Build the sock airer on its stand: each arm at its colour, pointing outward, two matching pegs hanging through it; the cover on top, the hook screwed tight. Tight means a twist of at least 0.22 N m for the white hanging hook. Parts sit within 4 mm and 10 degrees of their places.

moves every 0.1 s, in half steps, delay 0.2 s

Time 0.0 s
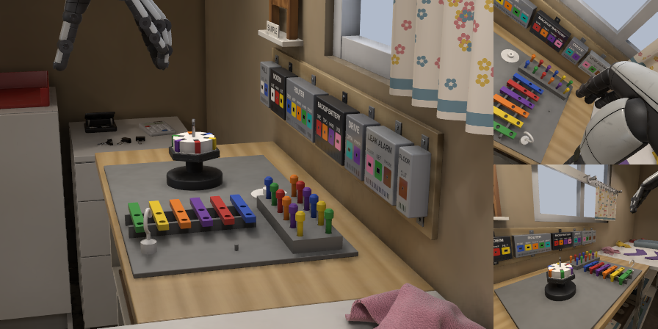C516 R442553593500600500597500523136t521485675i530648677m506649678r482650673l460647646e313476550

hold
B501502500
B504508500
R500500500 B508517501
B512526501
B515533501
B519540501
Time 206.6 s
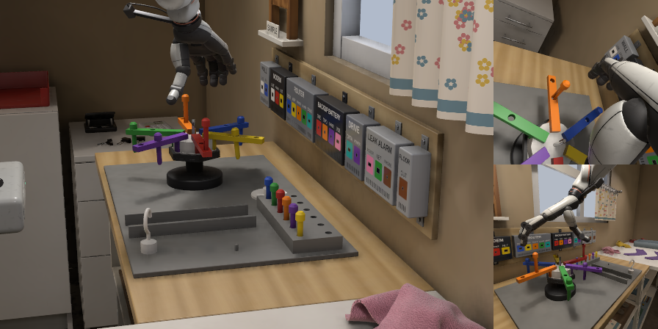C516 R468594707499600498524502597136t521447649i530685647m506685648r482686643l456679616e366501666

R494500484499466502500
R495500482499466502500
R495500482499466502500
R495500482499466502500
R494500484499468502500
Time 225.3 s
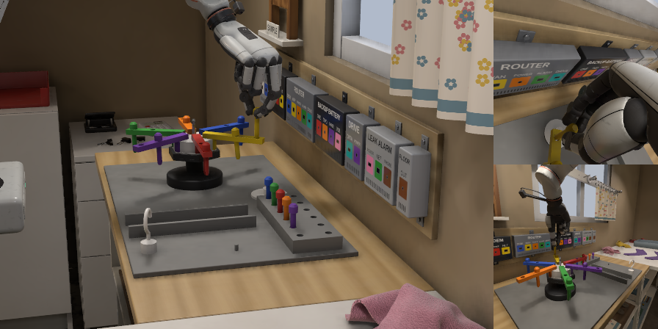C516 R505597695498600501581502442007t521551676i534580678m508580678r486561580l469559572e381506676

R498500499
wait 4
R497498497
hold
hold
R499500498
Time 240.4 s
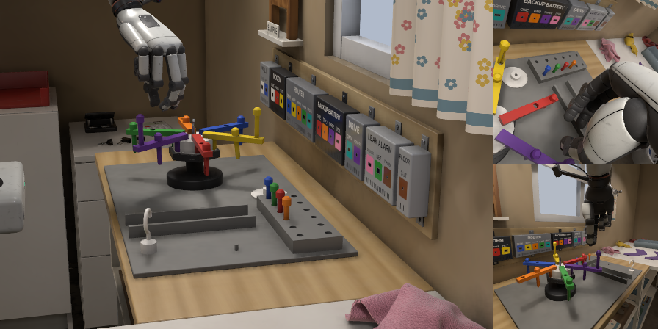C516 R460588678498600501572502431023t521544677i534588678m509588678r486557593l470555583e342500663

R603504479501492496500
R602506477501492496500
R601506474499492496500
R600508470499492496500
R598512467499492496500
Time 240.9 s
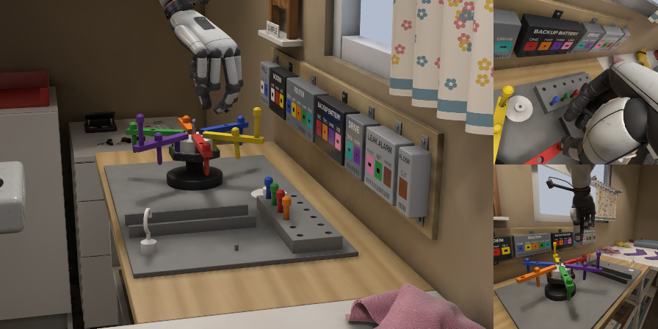C516 R485589673497600501577503436023t521544677i534588678m509588678r486557594l469555585e360500667

R596516460499490496500
R593516455499488496500
R583520446501488496500
R576524436502486494500
R560530425502486494500
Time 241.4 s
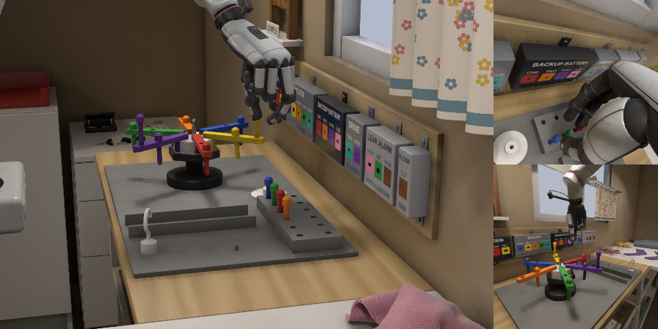C516 R512593664497600500582502443023t521544677i534588678m509588678r486557594l469555585e383506668

R542532416499486496500
R518538407499484496500
R495542405499484496500
R473544410499488496500
R462546421501490496500
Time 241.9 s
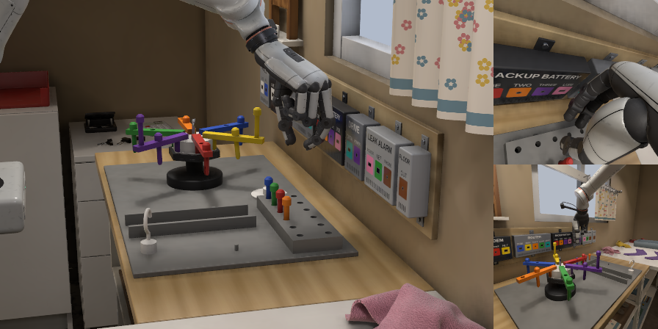C516 R527602644498600500590502455023t521544677i534588678m509588678r486557594l469555585e395513661

R463546440501492498500
R472540459499494498500
R485524481
R491506493500500500500
hold
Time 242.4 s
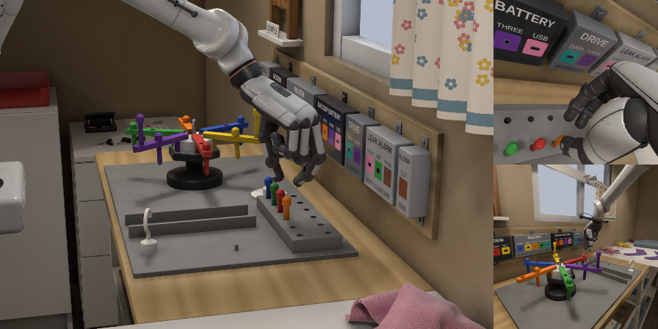C516 R520615625500600500593500464023t521544676i534588678m509588678r486557594l469555585e393512654

hold
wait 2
R498498501
R497496503
hold
hold
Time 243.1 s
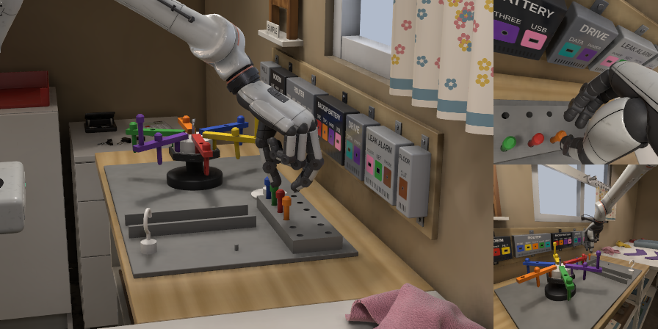C516 R519616624500600500593500464023t521544676i534588678m509588678r486557594l469555585e393512653

R496498499
hold
R496506501
R493522502
R493534502
R496536501
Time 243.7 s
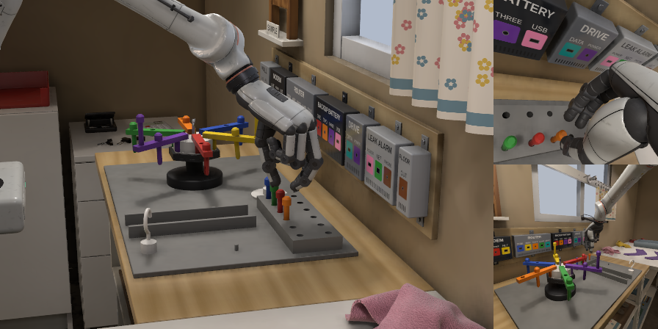C516 R519616624500600500593500464023t521544676i534588678m509588678r486557594l469555585e393512654

R498528501
R498520501
R498510501
hold
hold
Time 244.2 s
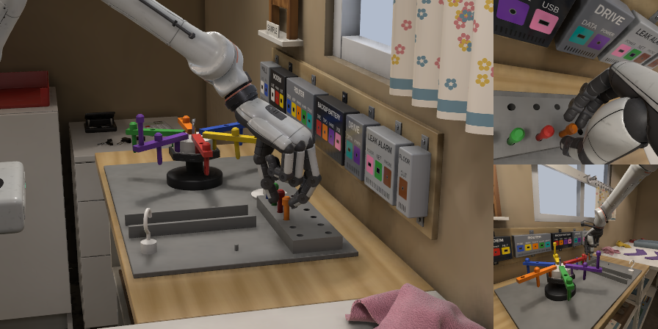C516 R518624625500600500593500464023t521544676i534588678m509588678r486557594l469555585e395514653

hold
R498498499t500505500i500494500m500495500
hold
Ri500494500m500495500
Rt500504500i500493500m500495500
Rt500504500i500494500m500495500
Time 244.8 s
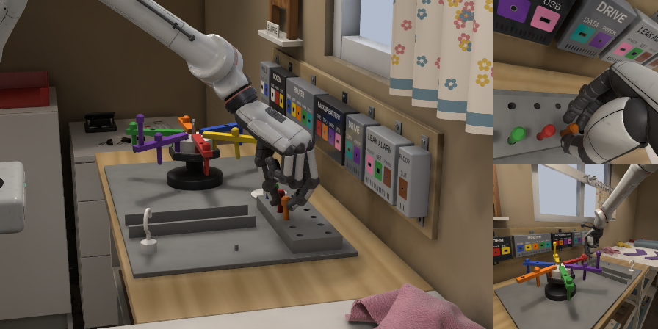C516 R518625625500600500593500464014t521549677i534583678m509584678r486557594l469555585e396514653

Rt500501500i500493499m500495500
Rt500503499i499498499m500499499
Rt501507497i499497498m500498498r500500498l501500498
Rt501512496i498497498m500497497r500500496l501501496
Rm500496498r500500496
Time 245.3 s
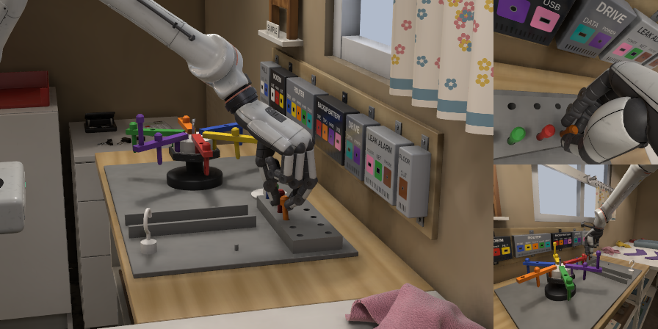C516 R518625625500600500593500464009t521550677i534578678m509581678r486557593l470555584e396514653

Ri499495498r500500496l501501496
Rt501509498m500495498r500500496l501501497
Rr500501496l501501497
Rr500501496l500501497
R498496499
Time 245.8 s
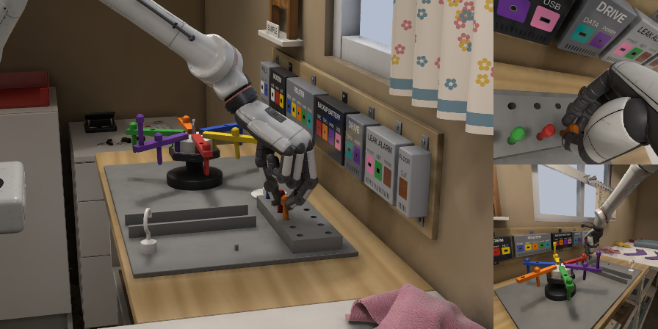C516 R518625625500600500593500464007t521551676i534578678m509581678r486557587l470557578e396514653

R498494499r500501496l500501497
R498478499
R498452501r500501496l500501497
R498432501
R497428503r499502498l500501498
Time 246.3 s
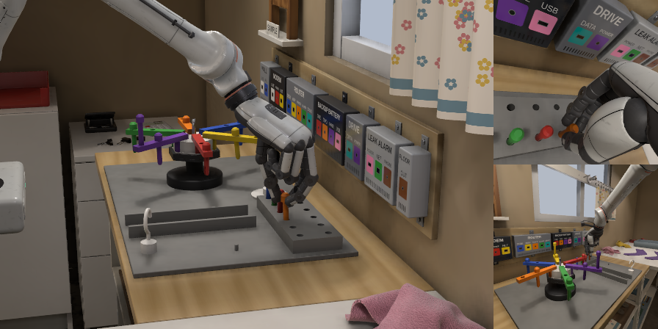C516 R518622624500600500593500464007t521551676i534578678m509581678r486558582l470558574e395514653

R491432516500496500500
R480442536500494500500
R469448560500490500500
R459454580500486500500
R454458589500484500500
